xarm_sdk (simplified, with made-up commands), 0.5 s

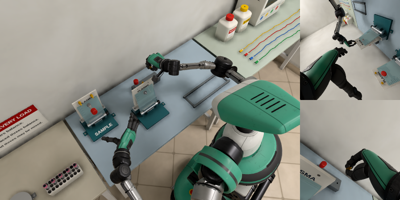R 630 -69 231, 36 -12 -93, 92 -10 37, 3, tips 15 37 124, 24 52 125, 6 58 125, -10 43 56, -22 42 51. L 469 327 327, 95 -18 -25, 19 98 1, 96, tips 15 27 114, 21 -121 115, 4 -122 115, -13 -122 112, -28 -117 92. Base. Camera 79 531 1201, 36 -38 -85, -76 -65 -3
right.set_servo_cartesian([630.4, -69.3, 231.4, 158.3, 4.6, 82.2])
right.set_gripper_position(25)
right.move_thumb(14.8, 37.1, 123.7)
right.move_index(24.0, 52.4, 125.1)
right.move_middle(6.2, 57.6, 125.2)
right.move_ring(-9.8, 42.9, 55.9)
right.move_little(-22.0, 42.0, 50.9)
left.set_servo_cartesian([468.7, 327.1, 326.5, 178.5, 75.5, 167.7])
left.set_gripper_position(850)
left.move_thumb(14.8, 27.4, 113.9)
left.move_index(21.1, -121.0, 114.6)
left.move_middle(3.7, -121.7, 115.3)
left.move_ring(-13.0, -122.4, 112.0)
left.move_little(-28.2, -117.0, 92.4)
base.move(0.0, 0.0, 0.0)

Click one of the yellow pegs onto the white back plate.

right.set_servo_cartesian([587.3, -28.2, 297.9, 138.0, 10.3, 83.5])
right.set_gripper_position(0)
right.move_thumb(16.7, 52.3, 118.8)
right.move_index(21.7, 45.5, 122.6)
right.move_middle(5.7, 49.0, 121.2)
right.move_ring(-9.8, 43.2, 55.7)
right.move_little(-21.3, 41.2, 51.5)
left.set_servo_cartesian([468.4, 327.0, 326.7, 178.4, 75.5, 167.7])
left.move_thumb(14.9, 27.9, 113.4)
left.move_index(21.1, -120.9, 114.6)
left.move_middle(3.6, -121.7, 115.3)
left.move_ring(-13.0, -122.6, 111.9)
left.move_little(-28.6, -118.5, 91.5)
base.move(0.1, 0.0, 0.0)
